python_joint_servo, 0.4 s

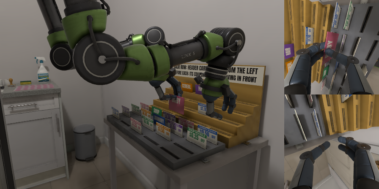R joints 10 5 98 9 -112 -8, 551 -257 119, 54 14 -83, 84 -10 53, 20, tips 0 -12 146, 12 24 146, -12 24 146. L joints -38 10 96 13 -106 40, 489 -90 142, 53 -15 -83, -85 -9 -52, 0, tips 0 -7 135, 12 -18 147, -12 -19 146. Torso joints 791. Base. Camera 23 -637 305, 50 84 -20, 86 -51 -1
right.servo_j([0.178, 0.092, 1.713, 0.153, -1.956, -0.136])
right.gripper.move(0.020)
right.move_thumb(0.000, -0.012, 0.146)
right.move_index(0.012, 0.024, 0.146)
right.move_middle(-0.012, 0.024, 0.146)
left.servo_j([-0.659, 0.171, 1.680, 0.235, -1.846, 0.705])
left.gripper.move(0.000)
left.move_thumb(0.000, -0.007, 0.135)
left.move_index(0.012, -0.018, 0.147)
left.move_middle(-0.012, -0.019, 0.146)
torso.move(0.791)
base.move(0.000, 0.000, 0.000)

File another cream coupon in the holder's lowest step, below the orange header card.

right.servo_j([-0.037, -0.093, 1.924, 0.187, -1.942, 0.089])
right.move_index(0.012, 0.025, 0.146)
right.move_middle(-0.012, 0.025, 0.146)
left.servo_j([-0.425, 0.164, 1.653, 0.221, -1.867, 0.468])
left.move_thumb(0.000, -0.009, 0.134)
left.move_index(0.012, -0.014, 0.145)
left.move_middle(-0.012, -0.016, 0.145)
